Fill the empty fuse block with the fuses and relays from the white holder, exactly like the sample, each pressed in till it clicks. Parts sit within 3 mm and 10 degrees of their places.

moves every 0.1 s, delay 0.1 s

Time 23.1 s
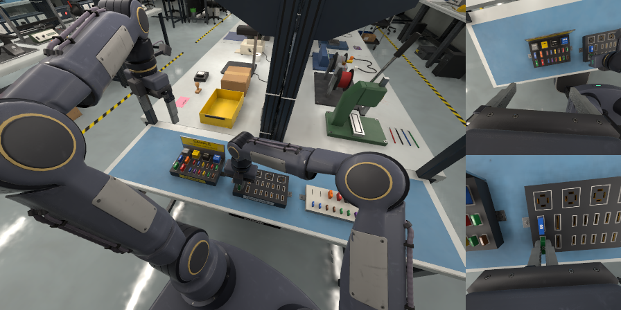C549 R505653342500600500597500474008e559564294 L444581360500600500586500449110e440535283

R500499499500500500509
hold
hold
R501497498
R501487498
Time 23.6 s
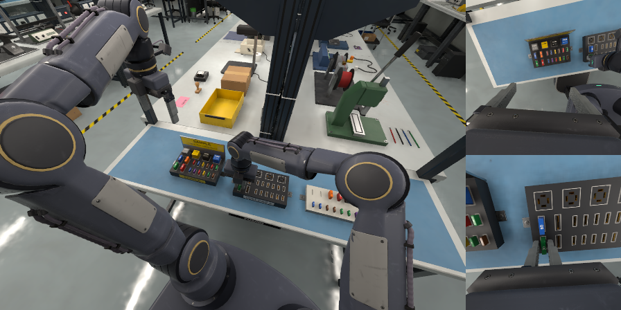C549 R505652342500600500597500474017e559564293 L444580360500600500586500449110e440535283

R505477498
R521474497
R541478495
R554485494
R559492494e540492481
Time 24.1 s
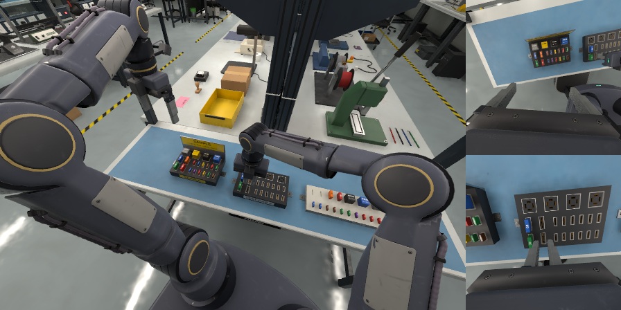C549 R516642341500600500597500474017e566559288 L444580360500600500586500449110e440535283

R560497494
R560499494
R559500494
R560500493
R559499493
